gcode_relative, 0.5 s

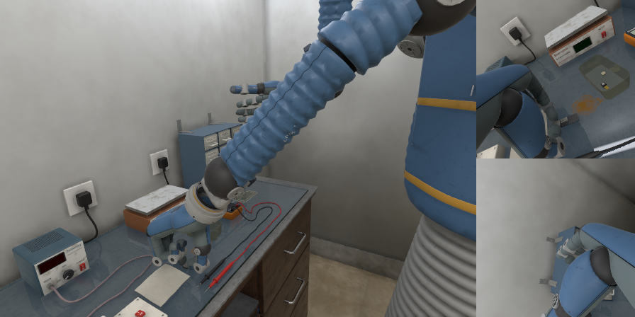R 591 -468 382, 95 -30 -2, -28 -87 -41, 154, tips 26 -17 196, 37 167 199, 7 168 200, -22 168 194. L 830 -114 3, 2 -2 -100, -78 62 -3, 0, tips 29 -57 176, 33 -92 179, 11 -69 109, -18 -65 97. Camera 797 471 458, -19 -94 -30, -98 21 -5

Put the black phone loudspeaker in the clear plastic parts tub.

T2 G91 G1 X-0.1 Y-1.8 Z33.1 A0.3 B-0.5 C-0.5 S0.2
T2 M100 (thumb) 0.0 1.2 0.5
T2 M100 (index) 0.0 -0.5 -0.3
T2 M100 (middle) 0.3 -1.1 -4.7
T2 M100 (ring) 0.0 -1.9 -4.4
